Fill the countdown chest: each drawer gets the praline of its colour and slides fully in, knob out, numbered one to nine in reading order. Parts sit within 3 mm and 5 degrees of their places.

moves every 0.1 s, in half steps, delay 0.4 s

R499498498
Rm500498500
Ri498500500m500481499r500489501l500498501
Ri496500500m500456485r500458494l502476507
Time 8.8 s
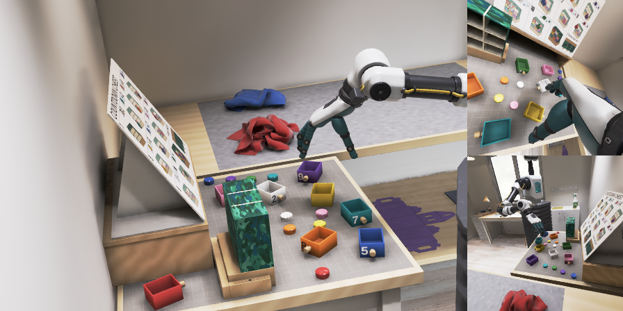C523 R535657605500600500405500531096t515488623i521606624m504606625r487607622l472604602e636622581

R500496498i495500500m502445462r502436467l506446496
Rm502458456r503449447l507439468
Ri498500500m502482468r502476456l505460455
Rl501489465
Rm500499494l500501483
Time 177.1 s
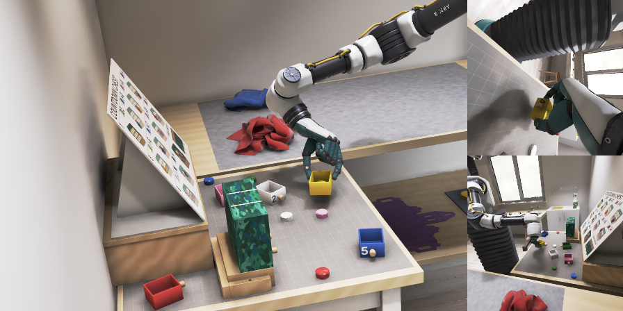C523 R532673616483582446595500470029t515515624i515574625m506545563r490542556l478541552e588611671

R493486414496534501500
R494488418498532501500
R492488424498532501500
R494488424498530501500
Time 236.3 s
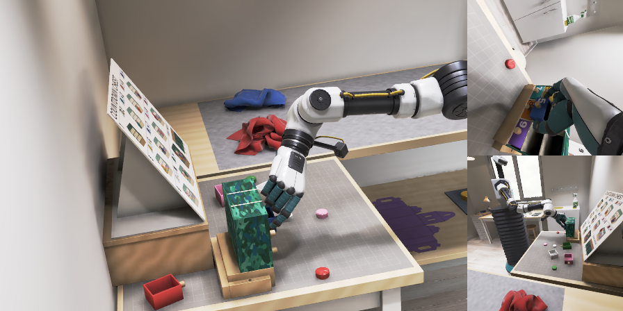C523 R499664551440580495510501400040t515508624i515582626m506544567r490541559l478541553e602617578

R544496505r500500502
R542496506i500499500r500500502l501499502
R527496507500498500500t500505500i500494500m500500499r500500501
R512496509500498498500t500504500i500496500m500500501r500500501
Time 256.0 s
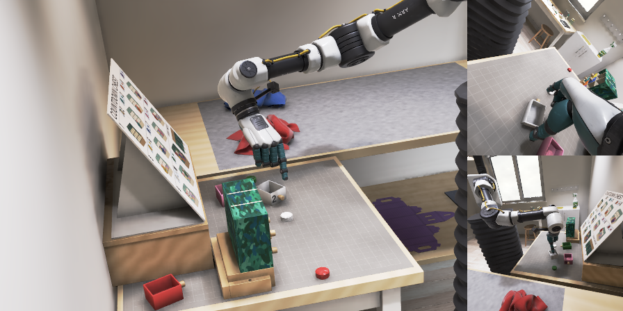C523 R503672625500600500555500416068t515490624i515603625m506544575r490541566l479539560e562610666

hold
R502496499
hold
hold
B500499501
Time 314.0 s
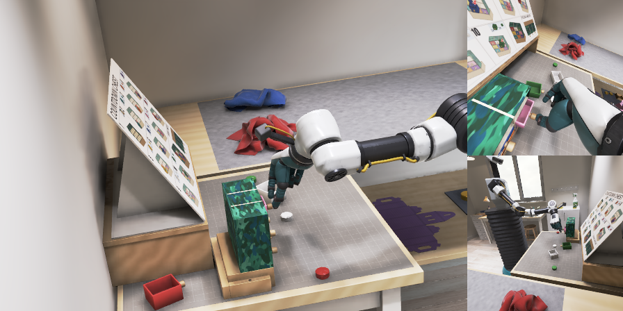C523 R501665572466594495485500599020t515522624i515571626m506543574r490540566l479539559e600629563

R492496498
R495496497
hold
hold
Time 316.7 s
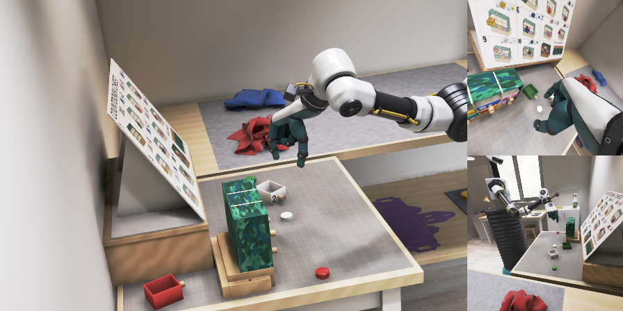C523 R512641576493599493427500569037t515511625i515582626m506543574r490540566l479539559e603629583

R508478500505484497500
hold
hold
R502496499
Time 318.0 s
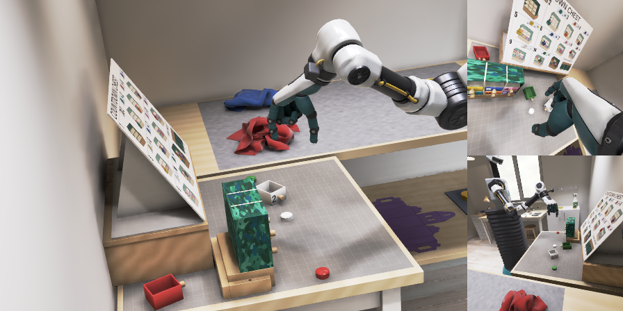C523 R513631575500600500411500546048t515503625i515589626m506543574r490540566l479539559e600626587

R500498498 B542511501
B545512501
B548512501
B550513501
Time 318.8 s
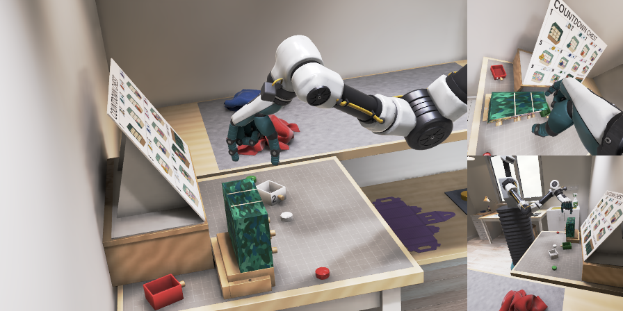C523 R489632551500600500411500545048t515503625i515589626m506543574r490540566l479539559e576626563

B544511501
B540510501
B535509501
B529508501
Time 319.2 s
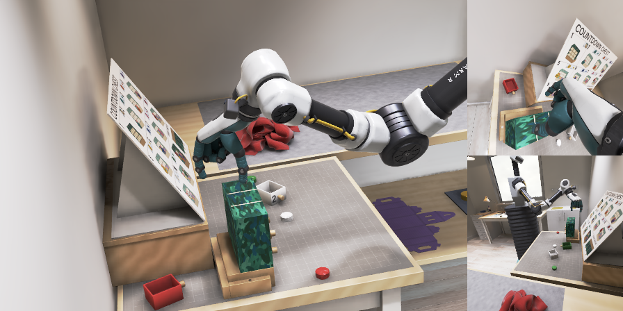C523 R474632535500600500411500545048t515503625i515589626m506543574r490540566l479539559e561626548

B523506501
B516504501
B509502500
hold
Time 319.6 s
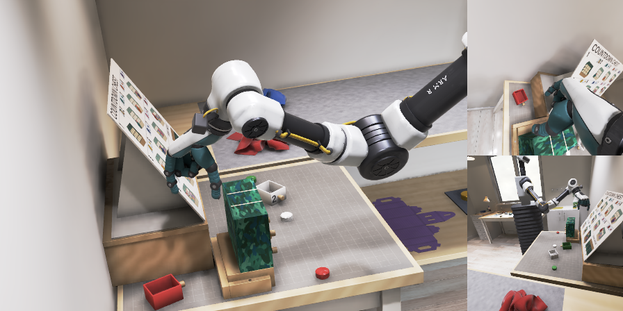C523 R463632523500600500411500545048t515503625i515589626m506543574r490540566l479539559e550626537

hold
hold
hold
hold
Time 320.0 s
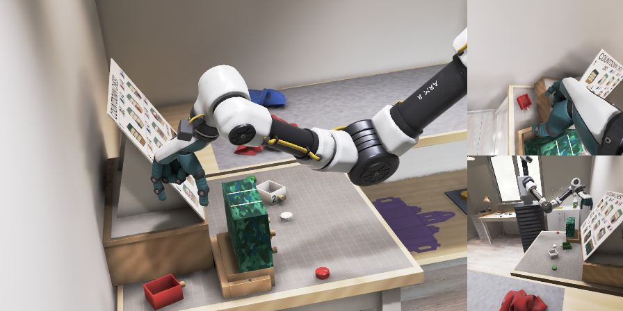C523 R460632520500600500411500545048t515503625i515589626m506543574r490540566l479539559e546626534

hold
hold
hold
R500502500500496500500
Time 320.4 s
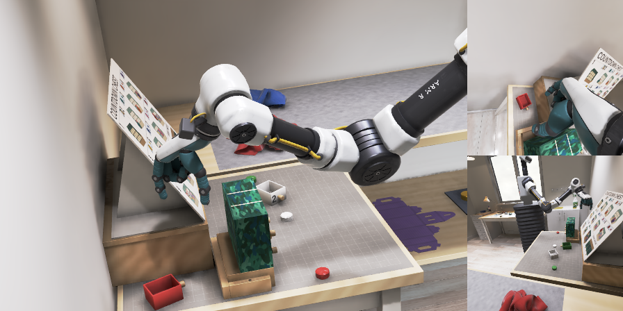C523 R460632520500600500411500545048t515503625i515589626m506543574r490540566l479539559e546626533

R498510501500490500500
R491524504500480500500
R486536505500472500500
R484544506500468502500
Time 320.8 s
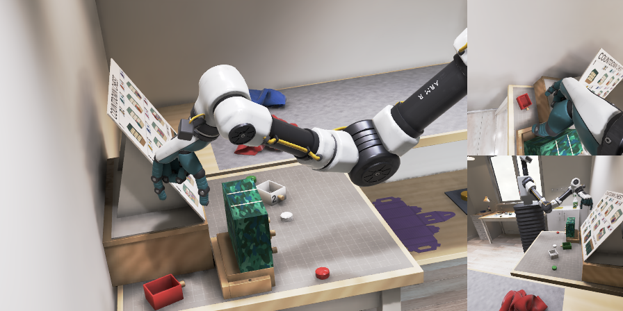C523 R459633520500600500410500543048t515503625i515589626m506543574r490540566l479539559e546626533

R482546506500466502500
R480548505500464502500
R480548505500464502500
R480548505500464502500
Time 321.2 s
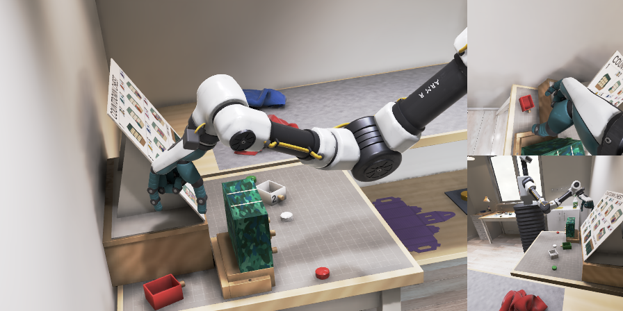C523 R457640521500600500404500528048t515503625i515589626m506543574r490540566l479539559e549626539

R480548505500462500500
R480546507500464500500
R480546505500464502500
R480548505500464502500
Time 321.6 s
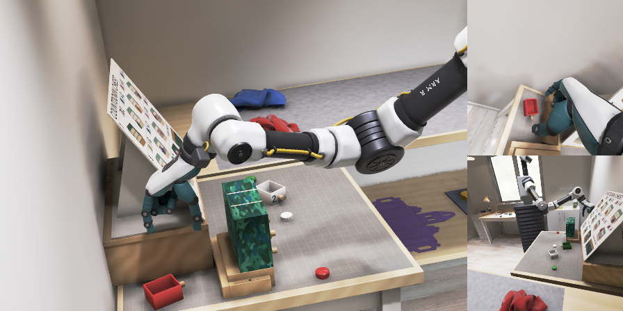C523 R452651523500600500400500502048t515503625i515589626m506543574r490540566l479539559e551625544

R482548506500464502500
R482546506500466502500
R484540504500470502500
R489528503500476500500
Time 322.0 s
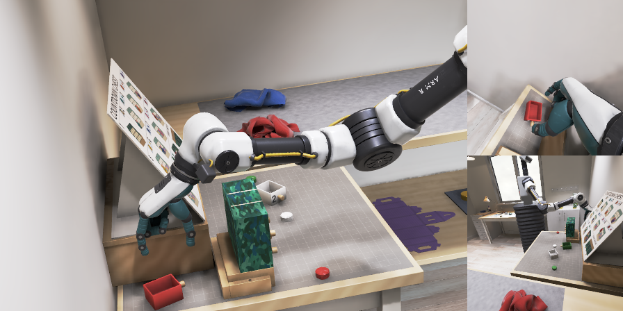C523 R447661524500600500403500476048t515503625i515589626m506543574r490540566l479539559e549624544

R494516500500484500500
R498504500
R502500499500498502500
hold
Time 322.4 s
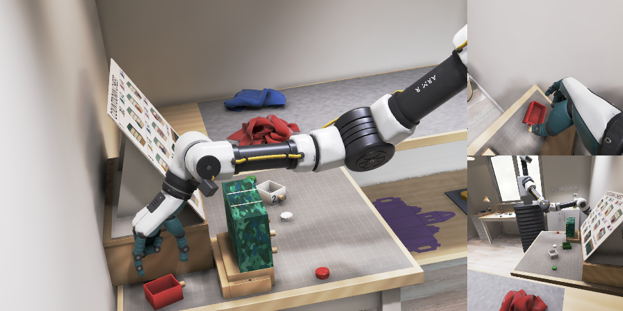C523 R444670525500600500410500456048t515503625i515589626m506543574r490540566l479539559e545622540

hold
hold
hold
hold
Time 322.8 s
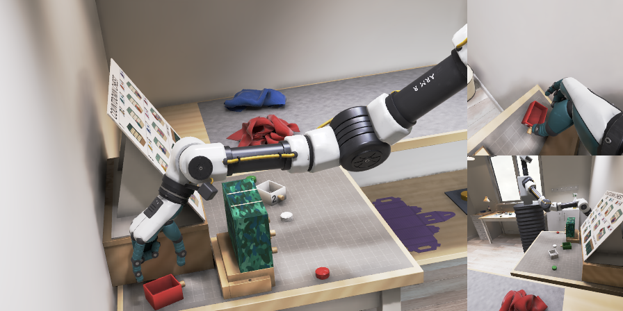C523 R443672525500600499412499453048t515503625i515589626m506543574r490540566l479539559e544621539

hold
R506512501500500498500
R508530502
R506546500
R504550499502498500500
R504538499
R504524499
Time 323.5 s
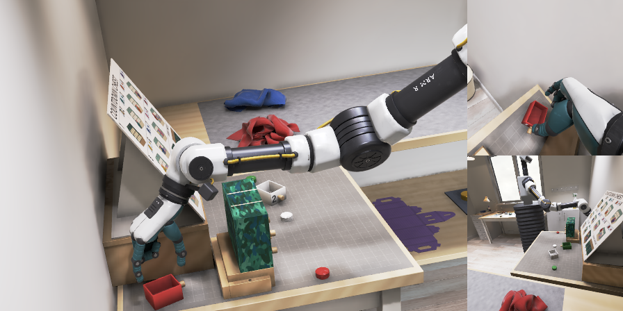C523 R444675526501600500412500453048t515503625i515589626m506543574r490540566l479539559e544622538

hold
hold
hold
R504496499t500510500i500491500
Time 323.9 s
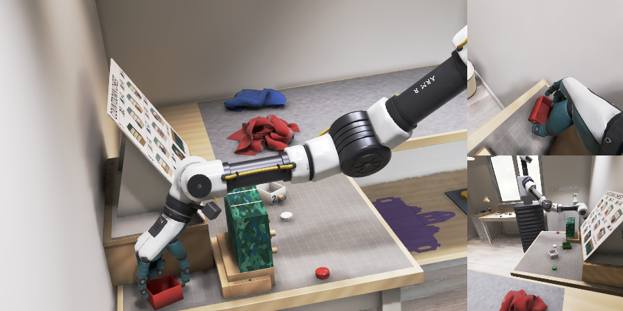C523 R444683525501600500412501452048t515503625i515589626m506543574r490540566l479539559e543622534

Rt500503500i500498500
Rt500502500i500499500
Ri500501500
Rt501507500i501493500m500500499r500500499l500500499
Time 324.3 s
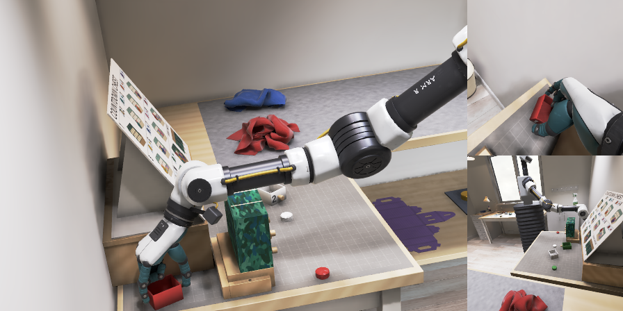C523 R444684526501600500412501452042t515508625i515585626m506543574r490540566l479539559e543622534

Rt501514499i501486499m500500497r500500497l500500497
Rt500503500i500497500m500500501r500500501l500500501
Rt500503500i500497500m500500501r500500501l500500501
Rt500510499i500490499m500500498r500501499l500500499
Rt501516498i501484498r500500497l501500497
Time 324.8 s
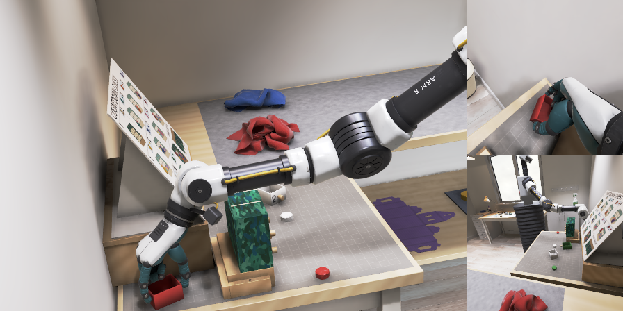C523 R444684526501600500412501452039t515510625i515583626m506543574r490540566l479539559e543622534

Rr500500497l501501497
Rt501519498i502482498m500500497r500500497l501501498
Rm500500497r500500497l501501498
Rm500500497l500500498
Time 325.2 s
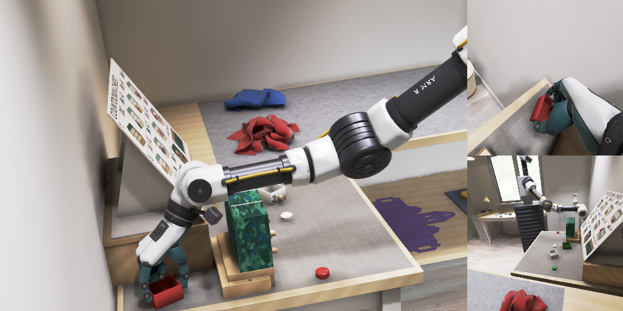C523 R444684526501600500412501452037t515511624i515582626m506544571r490541564l478539557e543622534

Rm500500497r500500497l500500498
hold
Rm500500497r500501497l500501498
hold
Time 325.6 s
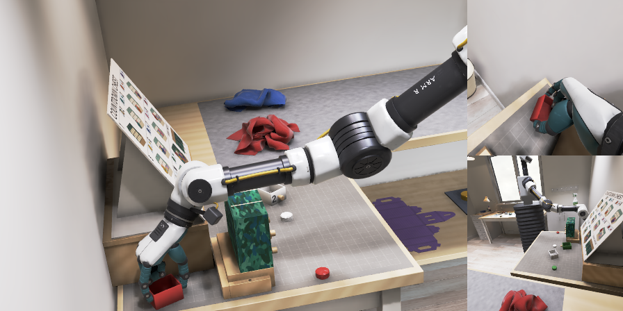C523 R444684526501600500412501452036t515511624i515582626m506544567r490540560l479540554e543622534

R504494501
Rm500501498r499501498l500501499
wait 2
R502488499
R503476497
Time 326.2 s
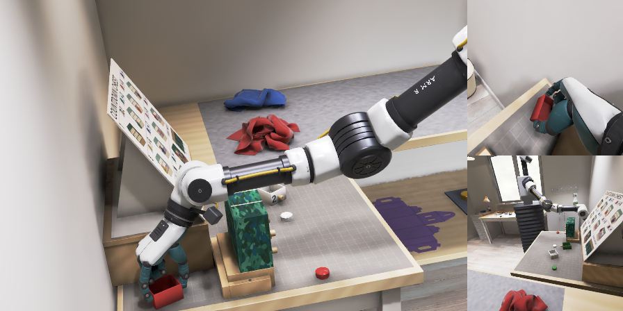C523 R444684526501600500412501452037t515511624i515582626m506544563r490542557l478542552e543622534

R505456497
R507436498498502501500
R511416499
R519404499500500500500
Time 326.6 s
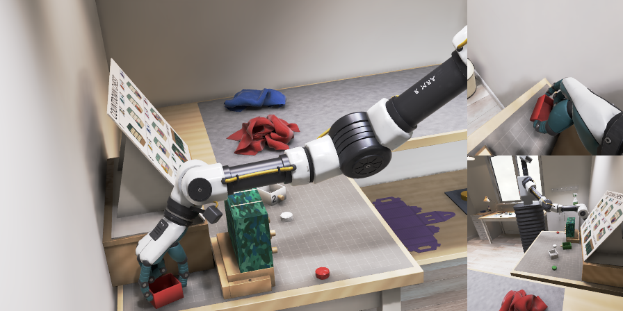C523 R444682525500600500412501452037t515511624i515582626m506545563r490542556l478542551e543622535

R527396499
R532394498
R535396499
R536396497
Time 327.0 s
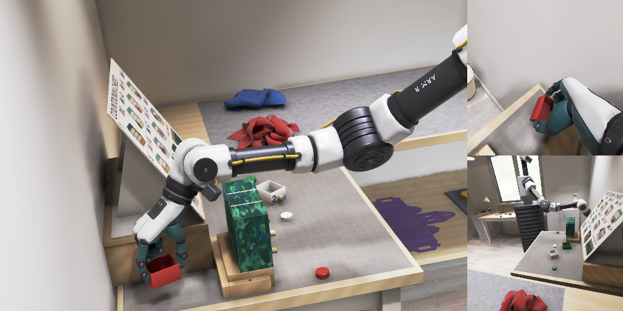C523 R445668525500600500412500453037t515511624i515582626m506545563r490542556l478542551e546622543

R533400498
R532410498
R523430498
R517454498
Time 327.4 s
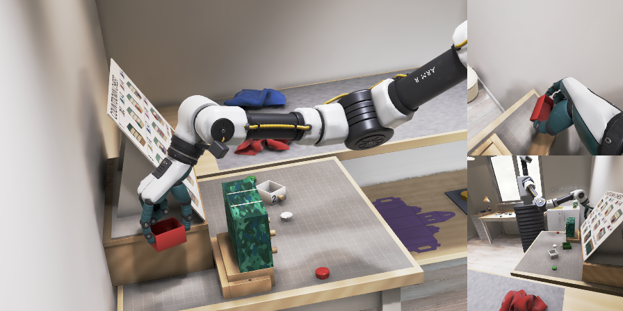C523 R452647525499600500412500453037t515511624i515582626m506545563r490542556l478542551e549615556

R509476498
hold
hold
hold
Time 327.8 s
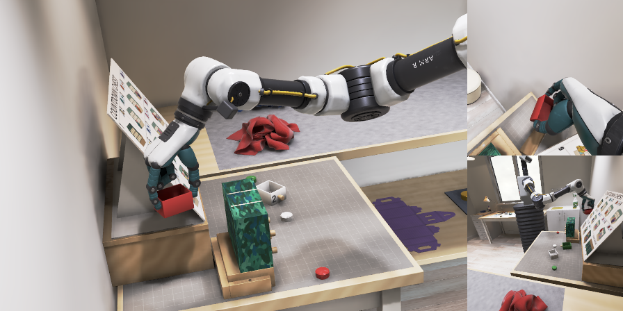C523 R456633525500600500412500453037t515511624i515582626m506545563r490542556l478542551e550606564

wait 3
B494503497
B484509492
R508492500 B472516486
B462522480
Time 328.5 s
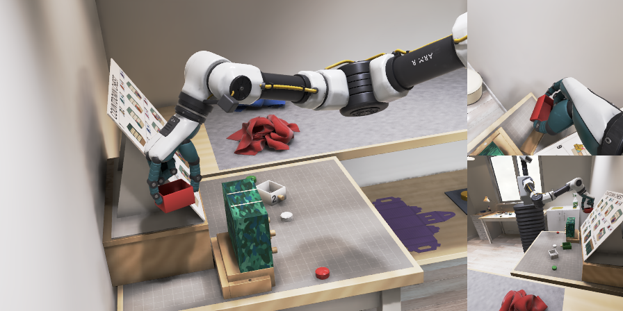C523 R457632525500600500412500453037t515511624i515582626m506545563r490542556l478542551e550606565

B454526475
Rt503518498r500501500 B447530472
B443532470
B442533470
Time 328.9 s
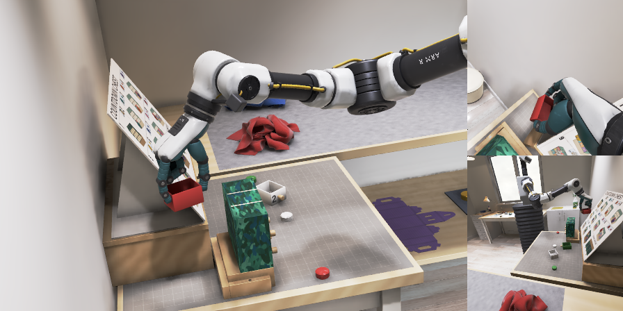C523 R470632531501600500410500456037t515511624i515582626m506545563r490542556l478542551e565604569

B445532471
B448530472
Rt500519498 B454527475
B464521481
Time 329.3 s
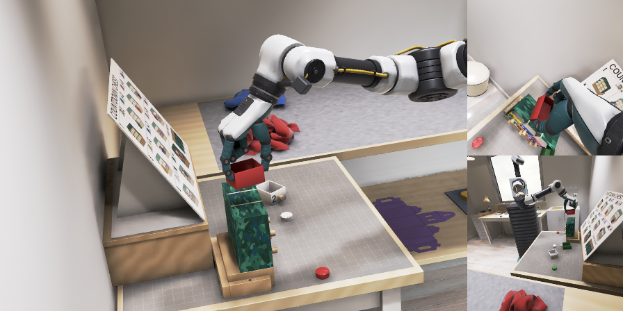C523 R498631543500600500407500463037t516511624i515582626m506545563r490543556l478542551e599605573

B473515486
B484509492
hold
hold
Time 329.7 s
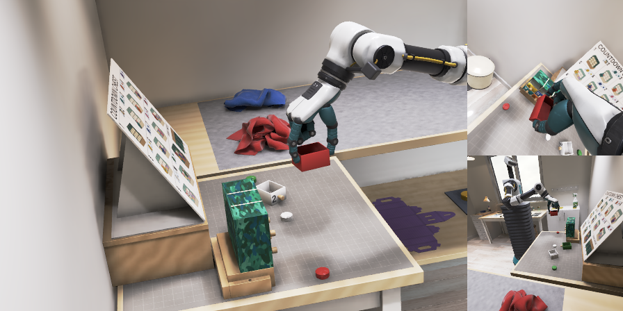C523 R528631553500600500405499470037t516511625i515582626m506545563r490543556l478542551e628606575

hold
hold
hold
hold
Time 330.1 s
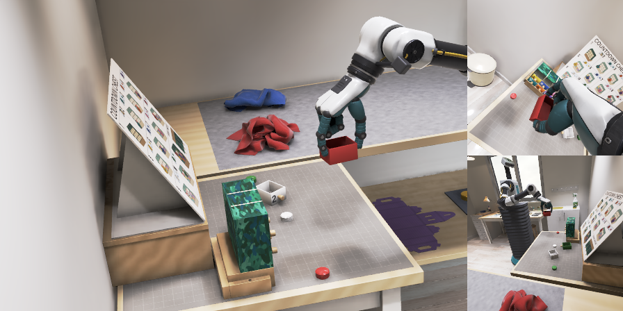C523 R535632555500600500404500472037t516512625i515582626m506545563r490543556l478542551e634606574

hold
hold
hold
R500512498500502500500
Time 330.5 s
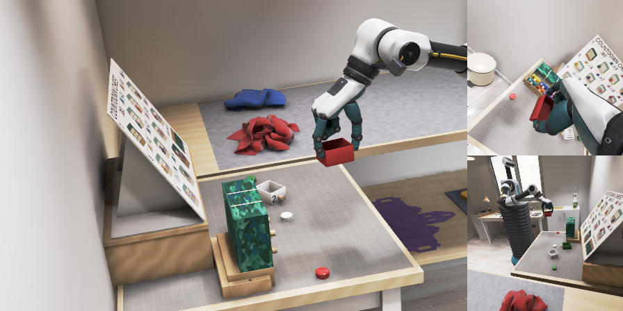C523 R535632555500600500404500472037t516512625i515582626m506545563r490543556l478542551e634606575

R501530496500504500500
R502560492500506500500
R502582492500508500500
R500602492500510500500
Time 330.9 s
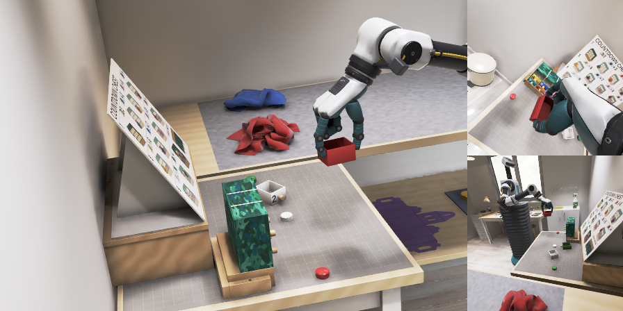C523 R535632555500600500404500472037t516512625i515582626m506545563r490543556l478542551e634606575

R500606492502512500500
R501604490502512500500
R501594490501512502500
R500572492500508502500
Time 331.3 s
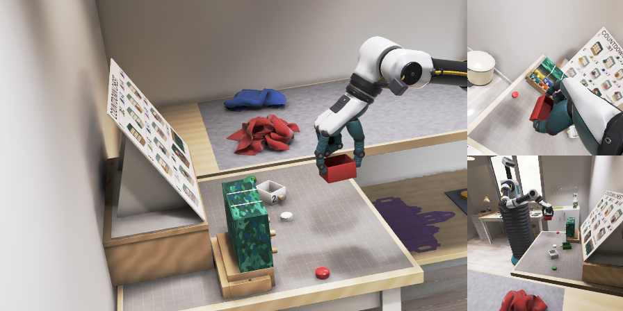C523 R535649554500600499403500477037t516512625i515582626m506545563r490543556l478542551e636615570

R501548494500506500500
R500518498
R502504499
Rt499518498i501482498
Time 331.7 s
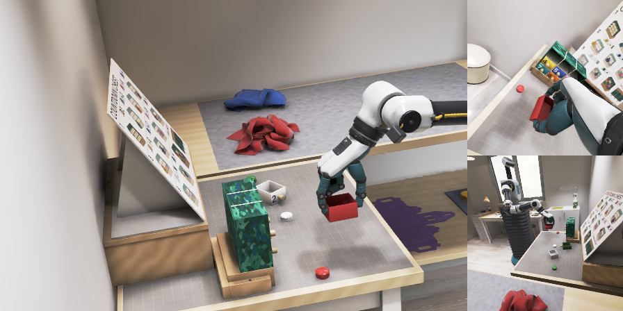C523 R535667552500600500401500484037t516512625i515582626m506545563r490543556l478542551e639626560

hold
hold
hold
Rt502518498
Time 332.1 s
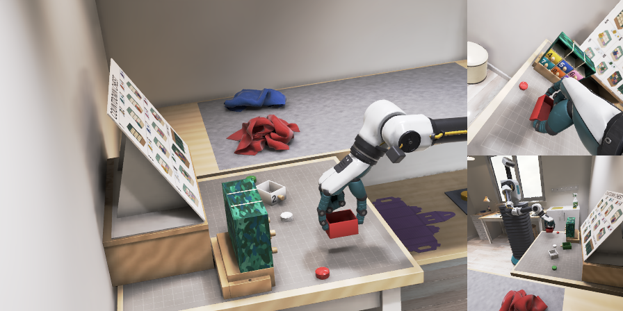C523 R534672552500600500401500486037t516512625i515582626m506545563r490543556l478542551e639628559

hold
hold
R500510498
R500524498502502499500
R501542496
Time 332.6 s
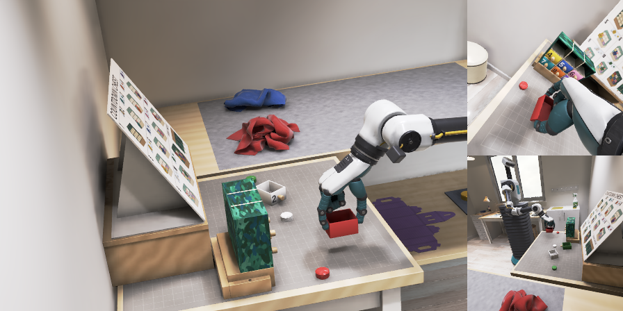C523 R535672552500600500401500486037t514512624i515582626m506545563r490543556l478542551e639628559

R501548496500504498500
R502542499
R502526499
R502512499
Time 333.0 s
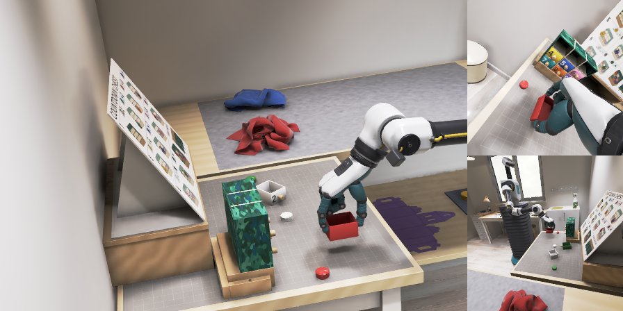C523 R534675552501600501401501487037t515512625i515582626m506545563r490543556l478542551e638629556

R502506499t501514499i501486499
Rt500505500i500495500
R500498498t500499500i500501500
Rt500497500i500503500
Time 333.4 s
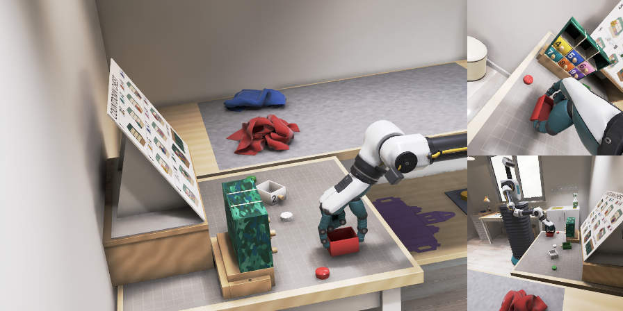C523 R534683552502600500401502488037t515512625i515582626m506545563r490543556l478542551e638632552

Rt500495500i500505500
Rt500493500i500507500m500499505r500499502l501498502
Ri500505500m500498507r500498506l500499503
Rt500498500i500502500m500498508r500499504l501498505
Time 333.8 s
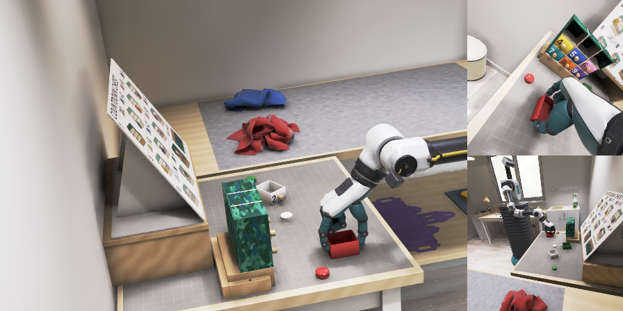C523 R534684552502600500401502488040t514509625i515584626m506545563r490543556l478542551e638632552

Rm500500506r500499503l500499503
Rm500501504r500500502
Rm500501503r500500502l500500502
R502496499r500500502
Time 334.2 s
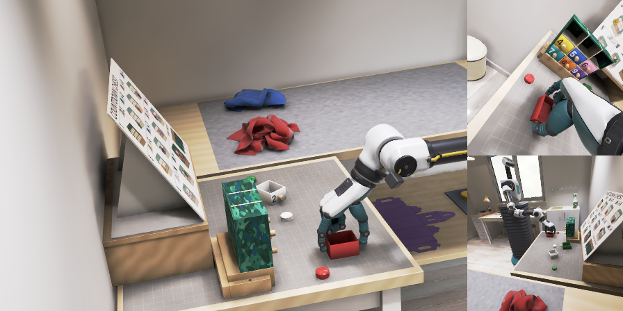C523 R534684552502600500401502488048t515503625i515590626m506543569r490541561l478540554e638632552

Rt501500500r500500502
Rr500500502l500500502
R502492499r500500502
R502482499l501500501
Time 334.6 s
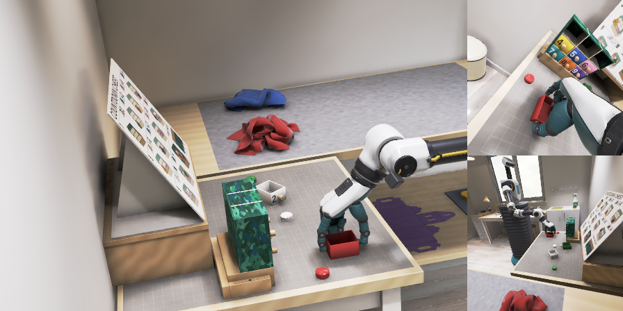C523 R534684552502600500401502488048t514504625i515590626m506543574r490541564l478540558e638632552

R501470496
R500458494
R497456489500502500500t500501500i500499500
R490464483500504502500t500507500i500493500m500500499r500500499l500500499
R485476476500506502500t500504500i500496500m500500501r500500501l500499501
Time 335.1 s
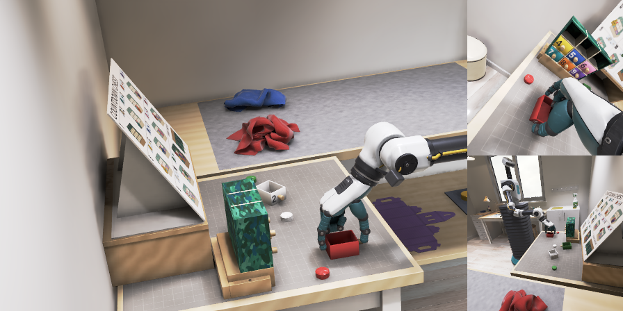C523 R534681552502600500401502488048t515504625i515590626m506543574r490541565l479540559e638631553

R482486473500508500500t500503500i500497500
R481492470500508500500t500503500i500497500m500500501
R481492470500508500500t500502500i500498500m500500499
R482492473500508500500t500507500i501493500m500500497r500500498l500501498
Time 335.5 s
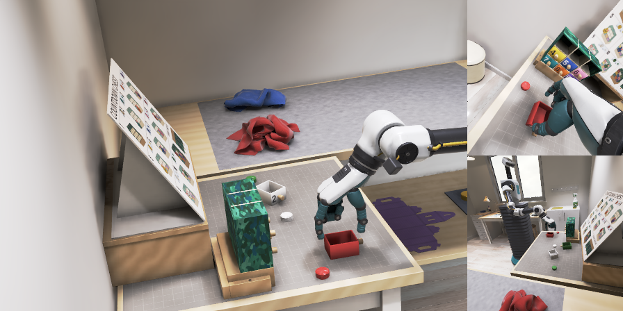C523 R532675549501600500400501491041t515508625i515585626m506543574r490541565l479539559e636631552

R482490473501508502500t500503500i500496500m500500499r500499500l500500499
R482492473501508502500t500503500i500496500m500500501
R483492471500508502500t500503500i500498500r500500501l501500501
R483492471500508500500i500495500
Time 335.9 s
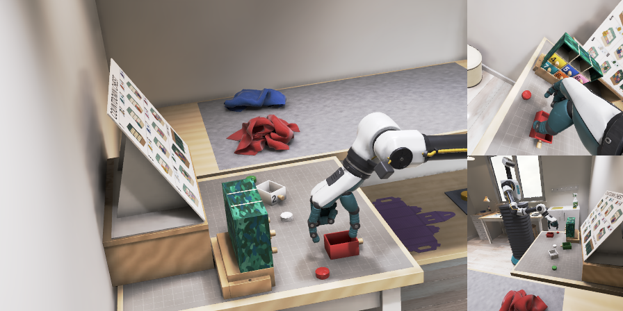C523 R528674543501600500400501497037t515511625i515582626m506543574r490541566l478539560e632632545

R484492475502508500500t500504500i500496500
R487492478500506502500t500504500i500495500
R492494483500504502500t500505500
R496494491t500502499i500496499
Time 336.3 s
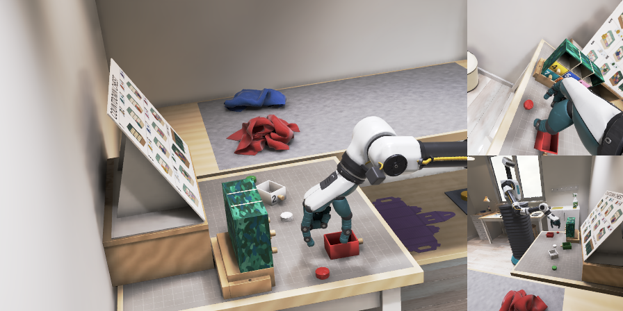C523 R523673537500600500400500503029t515516625i515576626m506543574r490540566l479539560e628633537

Rt500508498i500491498m500500498r500500498l500500499
Rt500501500i500499500m500501500r500500499l500499500
Ri500502501m500500501r500499500l500499500
Ri500504501m500500501r500500501l500500501
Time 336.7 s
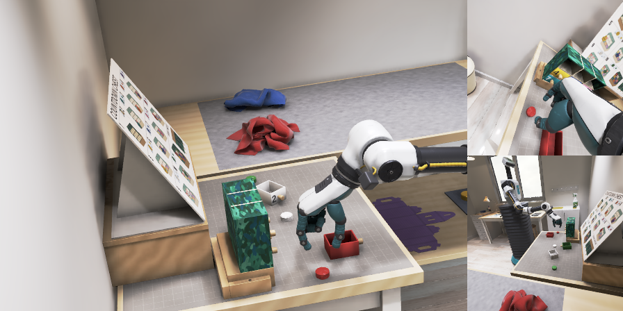C523 R521673535500600500400500505023t515520625i515573626m506543574r490540566l479539560e626632533

hold
hold
hold
hold
